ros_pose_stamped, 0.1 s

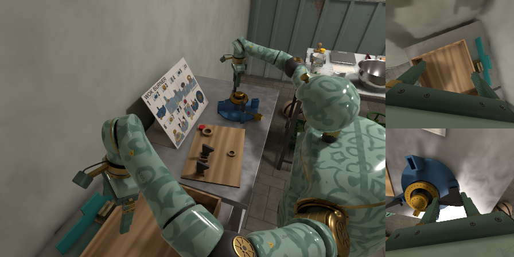R 507 -587 143, 1 0 -100, 48 -88 0, 52. L 551 388 308, 17 29 -94, 84 -54 -2, 110. Base. Camera 246 588 815, 32 -69 -65, -92 -40 -3
right_pose: {position: {x: 0.5067, y: -0.5868, z: 0.1430}, orientation: {x: 0.969, y: 0.248, z: 0.003, w: 0.001}}
right_gripper: {position: 0.0518}
left_pose: {position: {x: 0.5513, y: 0.3881, z: 0.3082}, orientation: {x: -0.865, y: -0.471, z: -0.146, w: 0.090}}
left_gripper: {position: 0.1100}
base: {forward: 0.0000, left: 0.0000, turn_left: 0.000}

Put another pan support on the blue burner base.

right_pose: {position: {x: 0.5059, y: -0.5871, z: 0.1374}, orientation: {x: 0.969, y: 0.248, z: 0.003, w: 0.001}}
right_gripper: {position: 0.0418}
left_pose: {position: {x: 0.5512, y: 0.3882, z: 0.3082}, orientation: {x: -0.865, y: -0.471, z: -0.146, w: 0.090}}
